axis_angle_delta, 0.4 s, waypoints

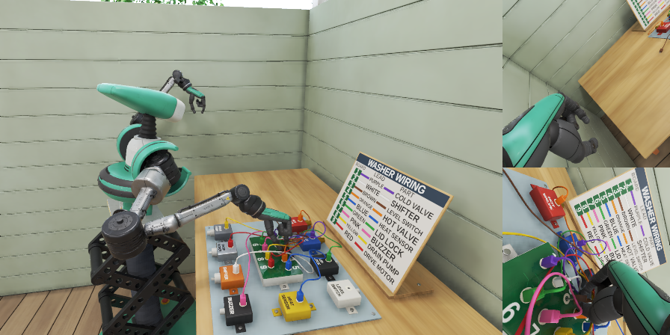R 336 -551 70, 5 -43 -90, 98 -13 12, 3, tips 14 32 125, 17 56 127, 6 45 64, -10 43 56, -22 42 52. L 423 386 380, 0 -1 -100, -85 52 0, 16, tips 15 -25 124, 16 -68 125, 7 -43 74, -10 -40 65, -21 -39 60. Base. Camera -155 -1183 594, 48 82 -32, 86 -51 0

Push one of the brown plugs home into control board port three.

right position: 0.0 -0.3 -0.7; rotation: 0.40 0.91 -0.05 0.1; gripper: 0.0; thumb: 0.2 1.6 -0.5; index: 0.1 -1.5 -0.6; middle: 0.0 0.0 -0.1; ring: 0.0 0.1 0.0; little: 0.1 0.0 -0.1
left position: 0.0 0.0 0.0; gripper: 1.5; thumb: 0.0 -0.1 0.0; index: 0.0 0.0 0.0; middle: 0.0 0.0 0.0; ring: 0.0 0.0 0.0; little: 0.0 0.0 0.0
base: 0.0 0.0 0.0
